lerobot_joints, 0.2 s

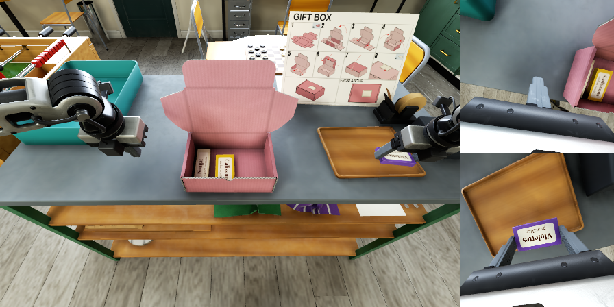R joints 56 77 -73 94 -106 58 26, 454 -453 907, 29 -3 -96, -11 -99 -1, 84. L joints 80 59 -93 118 -114 75 63, 431 233 955, 26 0 -97, 0 -100 0, 0. Torso joints 479. Base. Head 0 52. Camera 115 0 1346, 62 0 -78, 0 -100 0
{"right_j1.pos": 55.7, "right_j2.pos": 77.1, "right_j3.pos": -73.1, "right_j4.pos": 93.6, "right_j5.pos": -105.8, "right_j6.pos": 58.5, "right_j7.pos": 26.1, "right_grip.pos": 76, "left_j1.pos": 79.6, "left_j2.pos": 59.3, "left_j3.pos": -93.2, "left_j4.pos": 118.1, "left_j5.pos": -114.2, "left_j6.pos": 74.7, "left_j7.pos": 62.8, "left_grip.pos": 0, "t1.pos": 479.4, "forward.pos": 0.0, "left.pos": 0.0, "turn_left.pos": 0.0, "pan.pos": 0.0, "tilt.pos": 51.6}

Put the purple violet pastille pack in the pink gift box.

{"right_j1.pos": 57.2, "right_j2.pos": 73.9, "right_j3.pos": -72.3, "right_j4.pos": 100.2, "right_j5.pos": -111.7, "right_j6.pos": 66.4, "right_j7.pos": 44.9, "right_grip.pos": 67, "left_j1.pos": 79.6, "left_j2.pos": 59.3, "left_j3.pos": -93.2, "left_j4.pos": 118.1, "left_j5.pos": -114.2, "left_j6.pos": 74.7, "left_j7.pos": 62.8, "left_grip.pos": 0, "t1.pos": 479.4, "forward.pos": 0.0, "left.pos": 0.0, "turn_left.pos": 0.0, "pan.pos": 0.0, "tilt.pos": 51.6}
